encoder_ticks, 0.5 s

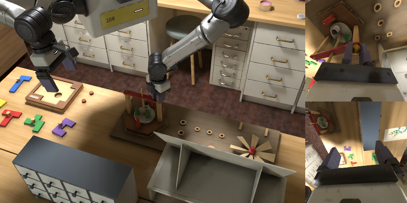R joints -7 122 15 127 -62 64 -1, 389 -343 525, 18 12 -98, 66 -75 3, 94. L joints 95 6 -132 121 -109 52 -141, 313 13 189, -1 -1 -100, 99 16 -1, 21. Torso joints 741. Base. Camera 1169 -419 1149, -63 30 -72, 47 88 -5
1964,3435,2220,3496,1339,2774,2033,94,3126,2111,548,3421,803,2637,443,21,741,0,0,2048

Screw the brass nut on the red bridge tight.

1964,3435,2220,3496,1339,2774,2033,94,3126,2111,547,3424,794,2639,451,36,741,0,0,2048
